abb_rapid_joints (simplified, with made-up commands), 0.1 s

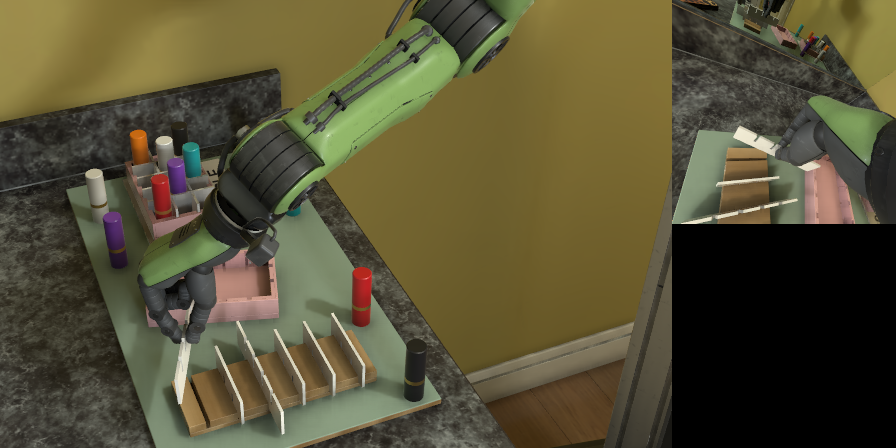R joints 7 30 79 -67 64, 478 -460 89, 2 5 -100, 47 -88 -3, 0, tips 15 41 124, 16 55 126, 7 44 66, -10 41 59. Torso joints 858. Base. Camera 1030 87 814, -66 -43 -61, -55 84 0
MoveAbsJ [6.6,30.3,78.8,-67.3,64.3], v10, fine, tool0;
g_MoveTo 0.0;
Set_thumb [14.9,41.0,124.5];
Set_index [16.1,55.0,125.6];
Set_middle [6.6,43.7,66.4];
Set_ring [-10.1,41.4,59.2];
Set_torso [857.6];
Set_base [0.0,0.0,0.0];

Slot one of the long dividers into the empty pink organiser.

MoveAbsJ [7.8,31.2,77.3,-72.3,70.4], v200, fine, tool0;
Set_thumb [15.1,46.1,123.0];
Set_index [17.0,48.2,123.5];
Set_middle [6.6,43.6,66.2];
Set_ring [-10.0,41.4,59.1];
